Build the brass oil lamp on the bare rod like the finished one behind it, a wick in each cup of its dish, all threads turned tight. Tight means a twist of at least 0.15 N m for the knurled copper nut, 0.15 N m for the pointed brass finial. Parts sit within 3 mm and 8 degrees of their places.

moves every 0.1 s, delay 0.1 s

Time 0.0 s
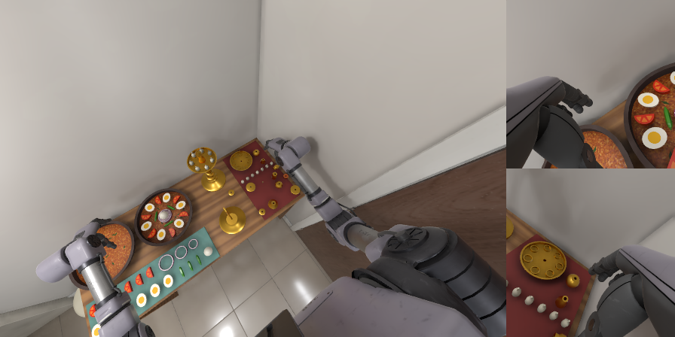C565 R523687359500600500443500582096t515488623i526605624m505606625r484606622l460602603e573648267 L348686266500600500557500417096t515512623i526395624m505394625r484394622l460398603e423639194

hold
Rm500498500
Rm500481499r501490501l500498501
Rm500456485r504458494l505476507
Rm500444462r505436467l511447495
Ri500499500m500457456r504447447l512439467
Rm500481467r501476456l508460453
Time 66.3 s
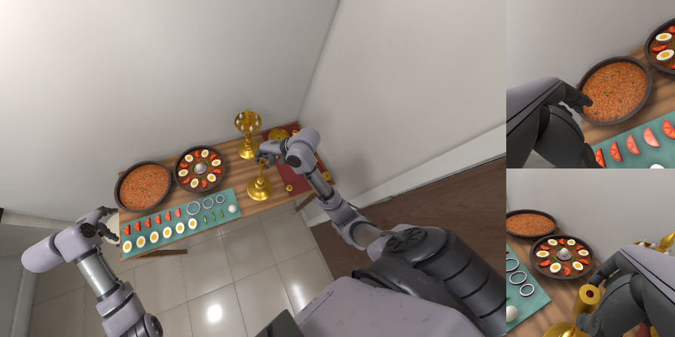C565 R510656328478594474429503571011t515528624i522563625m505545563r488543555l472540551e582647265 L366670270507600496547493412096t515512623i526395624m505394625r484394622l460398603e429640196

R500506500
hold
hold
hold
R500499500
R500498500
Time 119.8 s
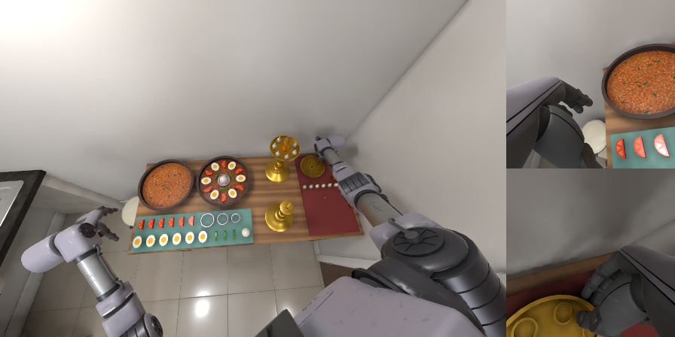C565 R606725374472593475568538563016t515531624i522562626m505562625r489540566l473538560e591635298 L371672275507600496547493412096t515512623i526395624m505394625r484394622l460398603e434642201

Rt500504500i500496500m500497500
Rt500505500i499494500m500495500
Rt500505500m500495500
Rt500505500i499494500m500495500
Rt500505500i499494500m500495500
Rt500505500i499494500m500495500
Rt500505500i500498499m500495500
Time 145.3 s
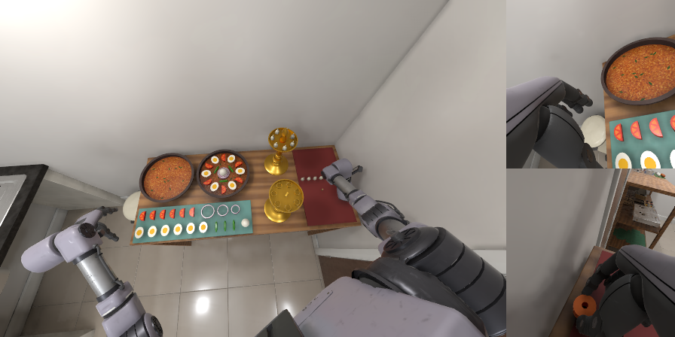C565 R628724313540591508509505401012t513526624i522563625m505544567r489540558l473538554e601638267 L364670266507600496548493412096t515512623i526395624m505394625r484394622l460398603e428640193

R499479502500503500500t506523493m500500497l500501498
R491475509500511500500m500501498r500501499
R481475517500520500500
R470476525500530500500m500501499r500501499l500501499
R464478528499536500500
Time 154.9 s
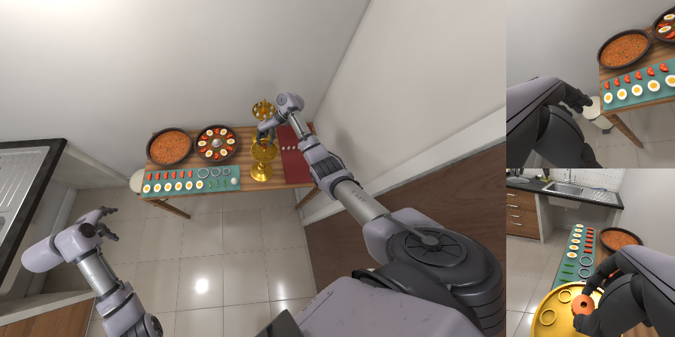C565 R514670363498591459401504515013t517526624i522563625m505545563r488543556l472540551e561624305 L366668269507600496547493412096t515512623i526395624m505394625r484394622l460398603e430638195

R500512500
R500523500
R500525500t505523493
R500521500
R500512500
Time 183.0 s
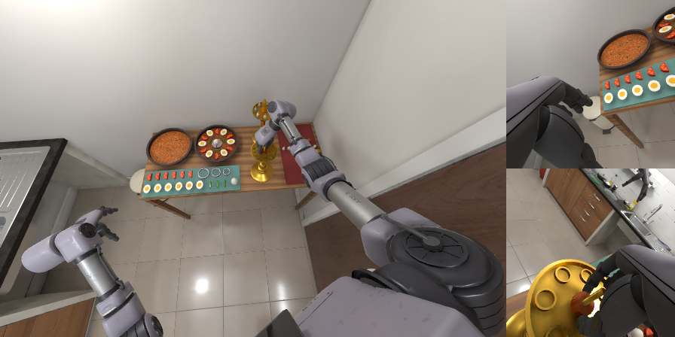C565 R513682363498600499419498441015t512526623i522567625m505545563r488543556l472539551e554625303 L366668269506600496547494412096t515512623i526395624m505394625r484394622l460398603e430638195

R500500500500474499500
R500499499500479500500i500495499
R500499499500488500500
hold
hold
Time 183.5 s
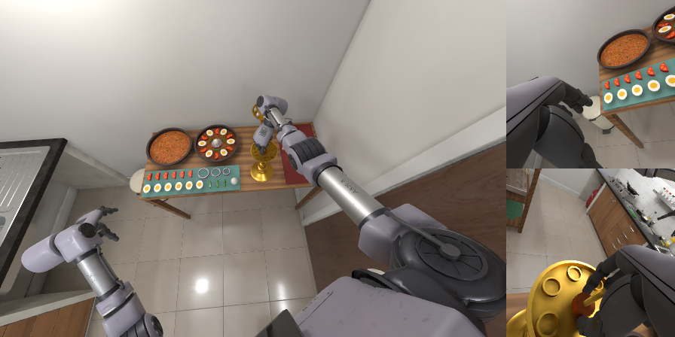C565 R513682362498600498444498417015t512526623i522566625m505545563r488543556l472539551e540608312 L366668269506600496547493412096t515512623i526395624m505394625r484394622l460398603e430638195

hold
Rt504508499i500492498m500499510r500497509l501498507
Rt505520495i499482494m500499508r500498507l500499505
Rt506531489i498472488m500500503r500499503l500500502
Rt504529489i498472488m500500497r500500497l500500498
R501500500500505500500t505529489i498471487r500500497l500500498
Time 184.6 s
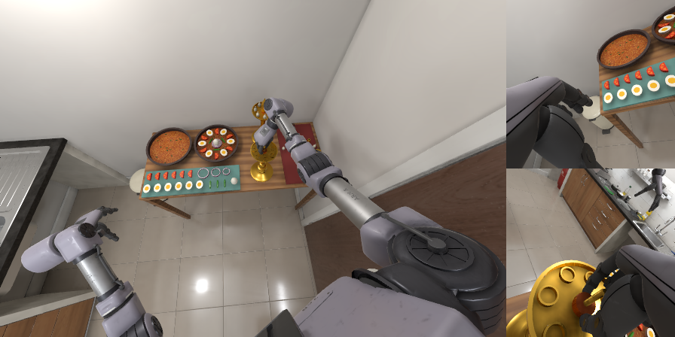C565 R514682363499600499414499448010t510530623i522565625m505544564r488542558l472539552e557628301 L366668269507600496547493412096t515512623i526395624m505394625r484394622l460398603e430638195

R502500501501555501500
R501500501500550501500
R501500501500541501500
R501500501501534501500
R501500500501532500500
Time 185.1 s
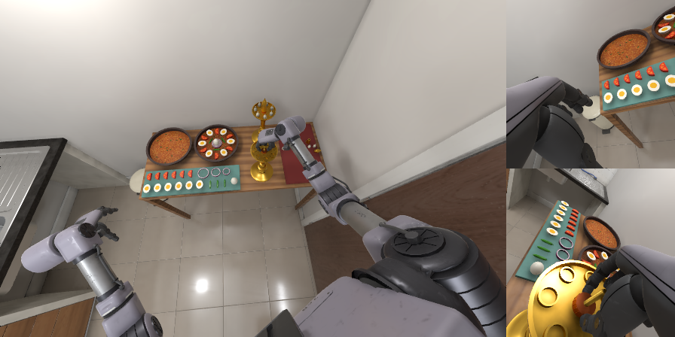C565 R514682363498600499404498527010t510529623i522565625m505545563r488543556l472540551e571639285 L366668269507600496547493412096t515512623i526395624m505394625r484394622l460398603e430638195

R501500500501532500500t510528489
R501500500500532500500
R501500500500531500500
R500500500500531499500
R500500500500531499500
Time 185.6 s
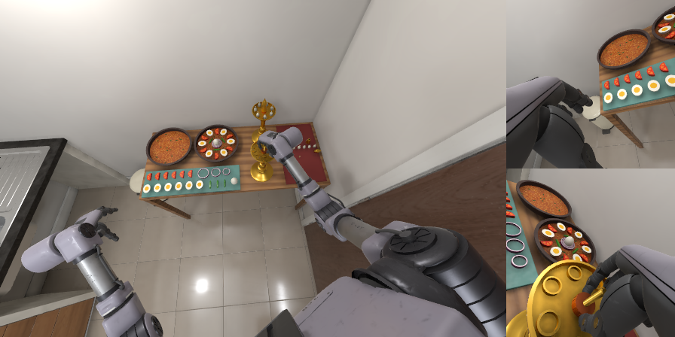C565 R515682362498600501436498577011t512529623i522565625m505545563r488543556l472540551e566646272 L366668269507600496547493412096t515512623i526395624m505394625r484394622l460398603e430638195

R500500500500532500500
R500500499501532500500
R500500499500531499500
R500500499500532499500
R500500500500531499500
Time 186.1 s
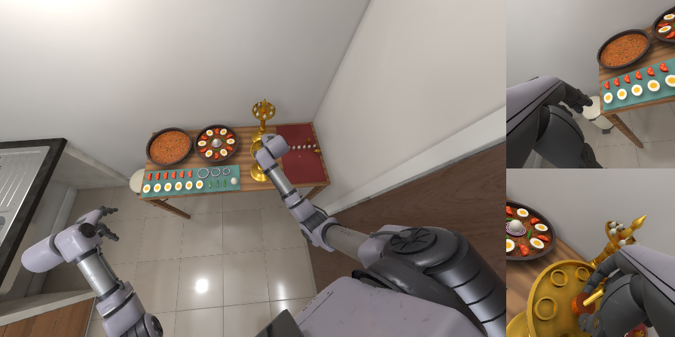C565 R515682362499600502490498600011t512529623i522565625m505545563r488543556l472540551e553648264 L366668269506600496547493412096t515512623i526395624m505394625r484394622l460398603e430638195

R500500500500532499500
R500499500500532499500
R500499500500527500500
R500500500500518500500
R500499500500512499500
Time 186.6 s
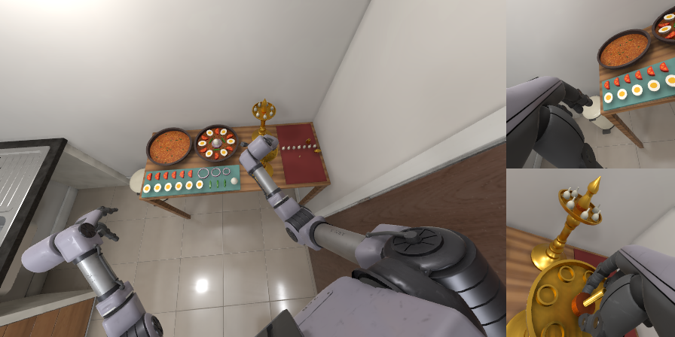C565 R515682361500600502545498589011t512529623i522565625m505545563r488543556l472540551e541645266 L366668269506600496547493412096t515512623i526395624m505394625r484394622l460398603e430638195

R500499500500510499500
R500499500500510500500
R500499500500511500500
R500500500500516500500
R500500500500524500500
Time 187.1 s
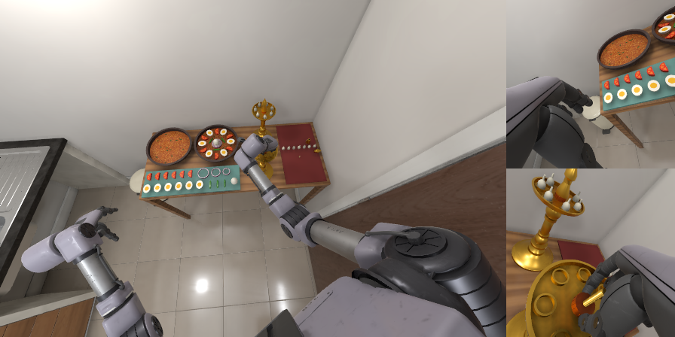C565 R515682361501600502565498576011t512529623i522565625m505545563r488543556l472540551e535642270 L366668269507600496547493412096t515512623i526395624m505394625r484394622l460398603e430638195

R499499500500530500500
R499500500500532500500
R499500500500531500500
R499499500499532500500
R499499500499532500500
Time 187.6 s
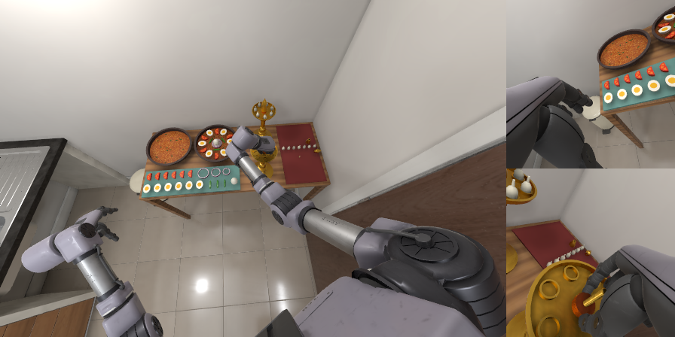C565 R514682361502600501594498535011t511529623i522565625m505545563r488543556l472540551e528634279 L366668269506600496547493412096t515512623i526395624m505394625r484394622l460398603e430638195

R499499500500532500500
R499499500500531500500
R499500501500532500500
R500499501500524500500
R500499500500510500500
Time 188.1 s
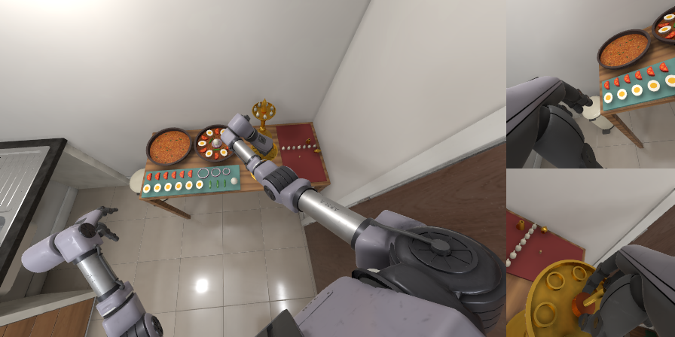C565 R514682361502600500596498472011t511529623i522565625m505545563r488543556l472540551e521615297 L366668269506600496547494412096t515512623i526395624m505394625r484394622l460398603e430638195

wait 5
R500499500
hold
hold
Rt506521493i498479492
Rt502506499i500494499
Rt500499500i500501500
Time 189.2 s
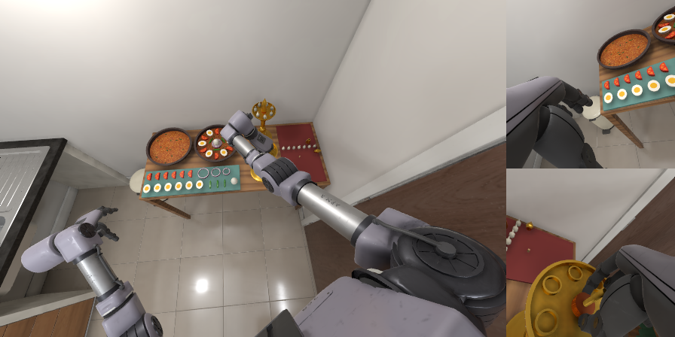C565 R514682361502600500595498467011t512529623i522565625m505545563r488543556l472540551e520614298 L366668269507600496547493412096t515512623i526395624m505394625r484394622l460398603e430638195

hold
R500499500
Rt501500500i500501500
R500500500500499500500t500499500
R501500500500494500500
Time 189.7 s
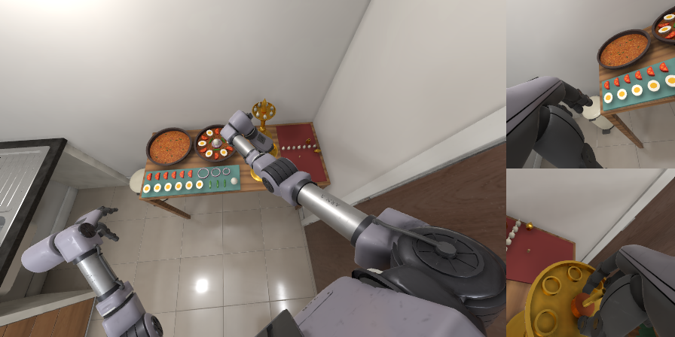C565 R514682361502600500595498468015t511526624i522568625m505545563r488543556l472540551e521615297 L366668269507600496547493412096t515512623i526395624m505394625r484394622l460398603e430638195

R501500500500485500500
R501501500500467500500
R501501500500451500500i500499500
R502501498500443500500
R502500500500442500500
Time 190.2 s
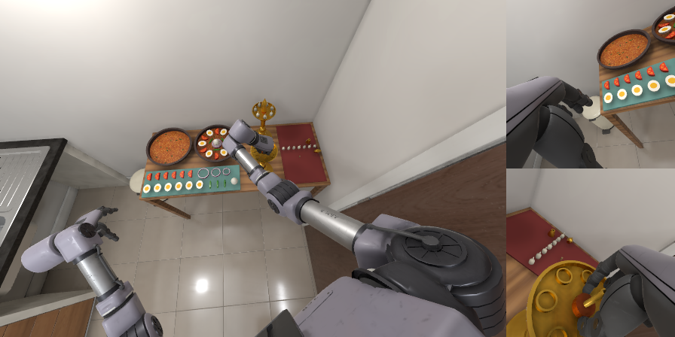C565 R514682361501600500594499534016t511525624i522568625m505545563r488543556l472540551e528634280 L366668269507600496547493412096t515512623i526395624m505394625r484394622l460398603e430638195

R502500501501441500500
R501500501501441500500i500498500
R501500501501442500500
R501500502501443501500i500498499
R500500502501441501500
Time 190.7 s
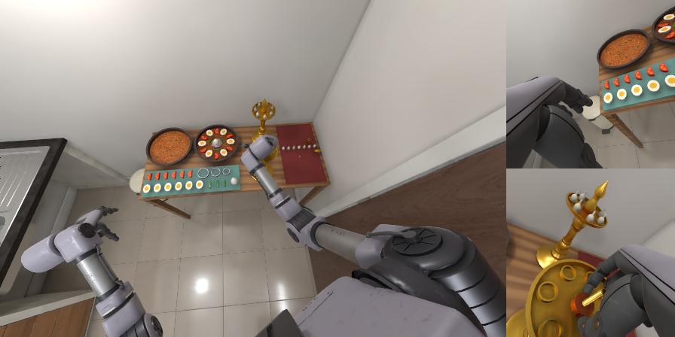C565 R515682362501600501524499597016t511525624i522568625m505545563r488543556l472540551e542645265 L366668269507600496547493412096t515512623i526395624m505394625r484394622l460398603e430638195

R500500502500442501500i500498499
R499500502500442501500
R498499502500442501500i500497499
R498500501499442502500
R498500501498441502500
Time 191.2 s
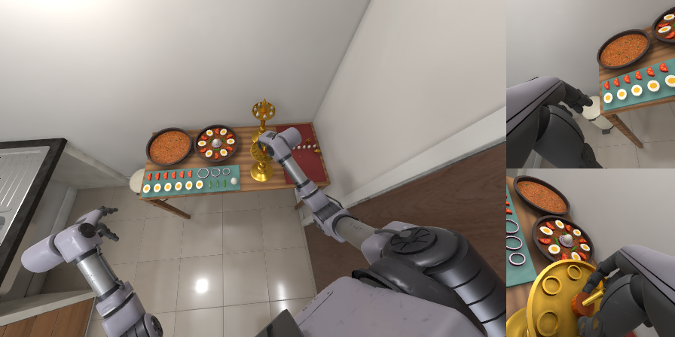C565 R514682362500600502418499558016t511525624i522567624m505545563r488543556l472540551e569644277 L366668269507600496547493412096t515512623i526395624m505394625r484394622l460398603e430638195

R499499502499441501500
R499499501499443501500
R499499500498443501500
R499499500499445501500i500497500
R499499500499455501500
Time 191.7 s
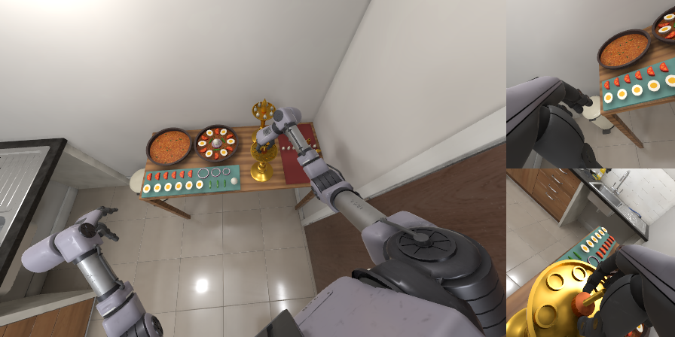C565 R514682363498600500406499465016t511525624i522567624m505545563r488543556l472540551e563632296 L366668269506600496547493412096t515512623i526395624m505394625r484394622l460398603e430638195

R500499499499466500500
R500499499499472499500
R499499499500474499500
R500499500500483499500
hold
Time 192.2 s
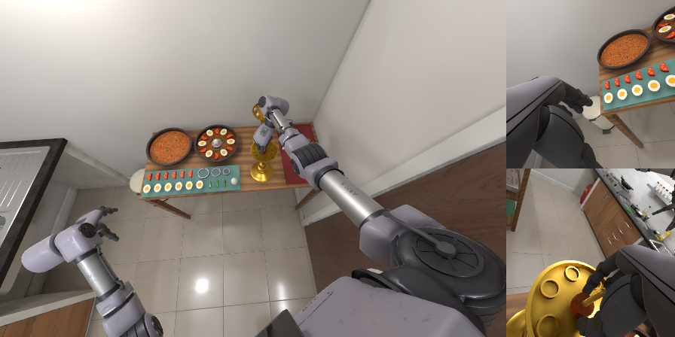C565 R513682362498600498442498419015t511525624i522567625m505545563r488543556l472540551e543613310 L366668269506600496547494412096t515512623i526395624m505394625r484394622l460398603e430638195

R501499500
R500500500500500500500
R500500500
Rt504501501i500501501m500499512r500497510l501498508
Rt504504501i500502501l501498509
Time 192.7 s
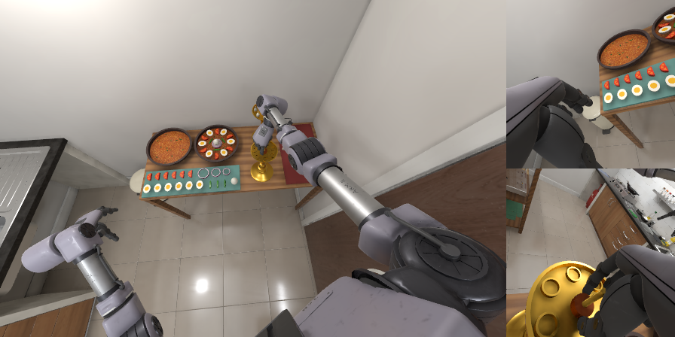C565 R513682362499600498444498417015t511525624i522567625m505545563r488542556l472540551e541609312 L366668269507600496547493412096t515512623i526395624m505394625r484394622l460398603e430638195

Rt503500500i500501500
Rt502511497i499490497m500500501r500501502l500500502
Rt503518494i499482494m500500497r500500497l500500497
Rt502514496i499487496l500500497
R500500500500501500500t502514496i499487496m500500497r500500497
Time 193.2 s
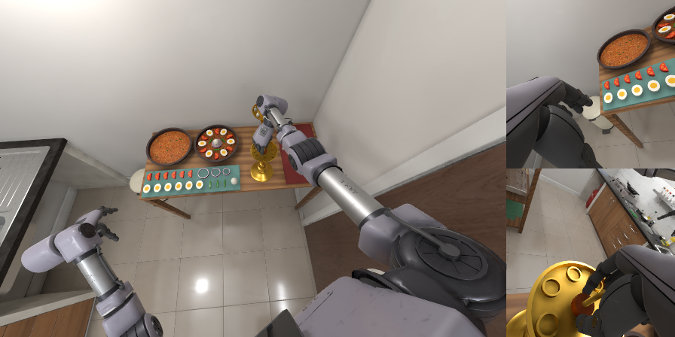C565 R513682362499600498444498417012t514527624i522566625m505544572r489540563l473538557e541609312 L366668269507600496547493412096t515512623i526395624m505394625r484394622l460398603e430638195

R500500501500510500500t503515496i499487496m500500497r500500497l500500498
R500500501500521500500i499486496m500500497l500500498
R501500500500527500500t503517495i499484495m500500497r500500497l500500498
R501500500500529500500t504520494i499481493m500500497r500501497l500501498
R501500501500530500500t504523493i498478492m500500497l500501498
